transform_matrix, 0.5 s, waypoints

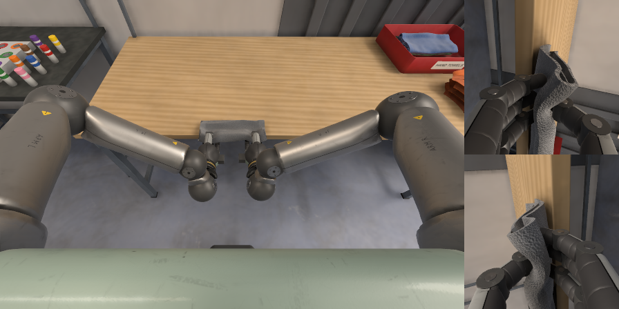R 548 -79 830, 95 -1 -31, -31 1 -95, 6, tips 0 -11 148, 23 4 146, 0 13 148, -23 4 147. L 545 78 829, 95 -1 -31, 31 0 95, 6, tips 0 12 146, 23 -4 146, 0 -12 147, -23 -4 146. Base. Head 0 57. Camera 125 0 1379, 54 0 -84, 0 -100 0
right matrix: -0.008 -0.308 0.951 0.548 -1.000 0.008 -0.006 -0.079 -0.005 -0.951 -0.308 0.830; gripper: 0.006; thumb: 0.000 -0.011 0.148; index: 0.023 0.004 0.146; middle: 0.000 0.013 0.148; ring: -0.023 0.004 0.147
left matrix: 0.007 0.311 0.950 0.545 1.000 0.001 -0.008 0.078 -0.003 0.950 -0.311 0.829; gripper: 0.006; thumb: 0.000 0.012 0.146; index: 0.023 -0.004 0.146; middle: 0.000 -0.012 0.147; ring: -0.023 -0.004 0.146
base: 0.000 0.000 0.000
head: 0.000 1.000

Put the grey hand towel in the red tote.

right matrix: -0.007 -0.286 0.958 0.614 -1.000 0.000 -0.008 -0.080 0.002 -0.958 -0.286 0.893; gripper: 0.000; thumb: 0.000 0.010 0.138; index: 0.023 -0.002 0.144; middle: 0.000 0.002 0.144; ring: -0.023 -0.003 0.144
left matrix: 0.007 0.289 0.957 0.611 1.000 0.001 -0.008 0.076 -0.003 0.957 -0.289 0.892; gripper: 0.000; thumb: 0.000 -0.005 0.138; index: 0.023 0.002 0.144; middle: 0.000 -0.003 0.144; ring: -0.023 0.002 0.144
